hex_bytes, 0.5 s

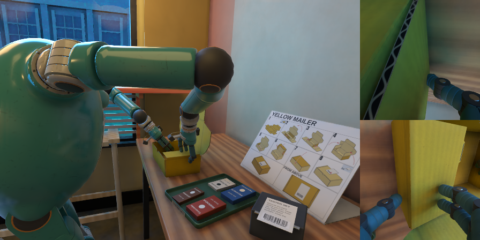R 38 314 819, 0 89 45, -39 -42 82, 51, tips 0 -34 146, 12 34 147, -12 33 147. L -43 366 1026, 68 74 2, -18 14 97, 3, tips 0 16 144, 12 -5 145, -12 -4 145. Base. Camera 401, 1 20 98, 100 -3 0

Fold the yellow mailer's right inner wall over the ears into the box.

8817EE8D8B397B5804B3380085E8028007E58008007847F8800800800800800800FFF800800800800800800800800800800800800
